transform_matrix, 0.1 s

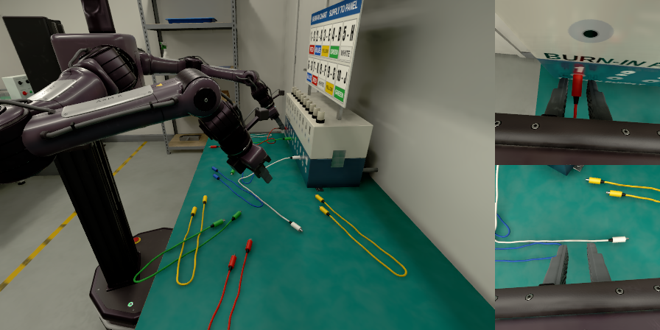R 402 -420 139, 54 18 -82, 31 -95 0, 24. L 743 135 61, 52 -18 -83, -33 -94 0, 24. Base. Camera 189 -916 449, 29 84 -46, 94 -34 -2
right matrix: 0.780 0.310 0.544 0.402 0.253 -0.951 0.178 -0.420 0.573 -0.001 -0.820 0.139; gripper: 0.024
left matrix: 0.787 -0.328 0.523 0.743 -0.273 -0.945 -0.182 0.135 0.554 0.000 -0.833 0.061; gripper: 0.024
base: 0.000 0.000 0.000

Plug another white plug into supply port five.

right matrix: 0.779 0.310 0.545 0.402 0.254 -0.951 0.178 -0.420 0.573 0.000 -0.820 0.139
left matrix: 0.785 -0.336 0.521 0.725 -0.280 -0.942 -0.185 0.140 0.553 0.000 -0.833 0.071
